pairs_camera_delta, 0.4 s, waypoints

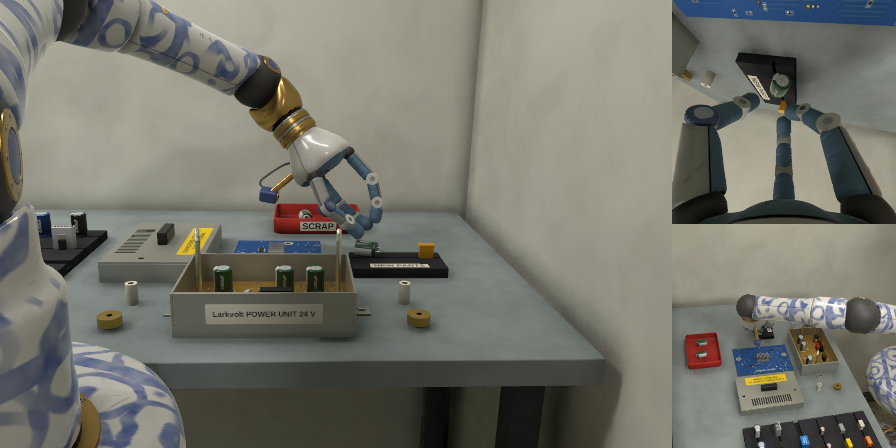R 44 -8 824, 63 78 0, 44 -35 83, 23, tips 0 -40 147, 8 5 147, -8 5 147. Base. Camera 274, 2 -96 -26

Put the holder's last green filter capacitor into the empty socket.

position x=+1 y=+13 z=+4 grip=-1 thumb thumb_x=+0 thumb_y=+0 thumb_z=+0 index index_x=-1 index_y=-1 index_z=-1 middle middle_x=+1 middle_y=-1 middle_z=-1 | base forward=+0 left=+0 turn_left=+0.0
